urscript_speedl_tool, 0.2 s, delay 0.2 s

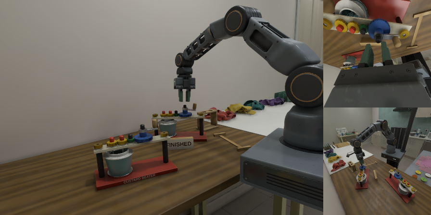R 102 162 1004, -6 99 -12, 99 8 15, 23. Base. Camera 365, -1 19 98, 100 6 0

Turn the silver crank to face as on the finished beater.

speedl(in_tool([0.001, 0.002, -0.011, -0.02, 0.04, -0.67]), a=5)
rq_move(153)
set_base([0.000, 0.000, 0.00])
